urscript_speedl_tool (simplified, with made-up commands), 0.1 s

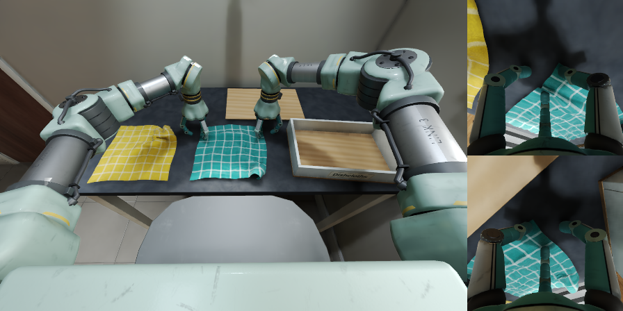R 124 503 487, 2 100 -6, 40 -6 -91, 51, tips 0 -32 146, 30 17 147, -29 17 146. L -141 503 481, -2 100 -6, 35 6 94, 51, tips 0 33 146, 29 -17 146, -30 -17 146. Base. Camera 1280, 0 81 58, 100 0 0

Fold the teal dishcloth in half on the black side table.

right: speedl(in_tool([-0.015, 0.006, 0.006, 0.00, 0.00, 0.00]), a=5)
right: rq_move(202)
right: set_thumb([0.000, 0.047, 0.001])
right: set_index([-0.038, -0.022, 0.000])
right: set_middle([0.035, -0.020, 0.000])
left: speedl(in_tool([-0.014, -0.008, 0.007, 0.00, 0.00, 0.00]), a=5)
left: rq_move(201)
left: set_thumb([0.000, -0.041, 0.001])
left: set_index([-0.038, 0.022, 0.000])
left: set_middle([0.035, 0.020, 0.000])
set_base([0.000, 0.000, 0.00])
